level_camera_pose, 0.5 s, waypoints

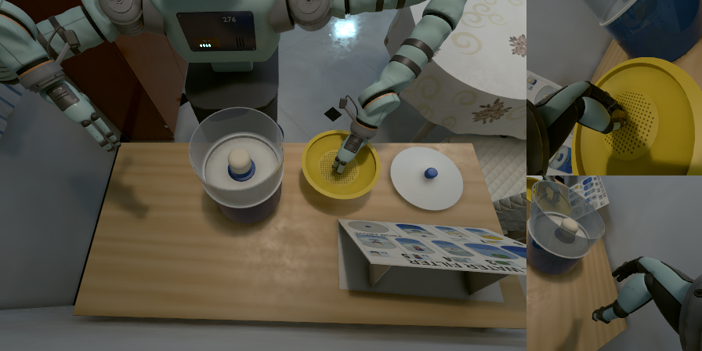R -338 443 300, 0 100 0, 65 0 -76, 67, tips 13 -1 104, 18 79 105, 3 79 105. L 191 678 333, 1 100 0, 52 0 86, 10, tips 12 -27 104, 17 -51 106, 3 -50 105. Base. Camera 783, -3 91 41, 100 4 0
R415611325500600500565500424067t500500500i500500500m500500500 L548670333501600500552500586010t500500500i500500500m500500500 B500500500

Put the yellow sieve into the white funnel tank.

Rm500501500 L545640330500600500554500584000t502480492i499514495m501505498
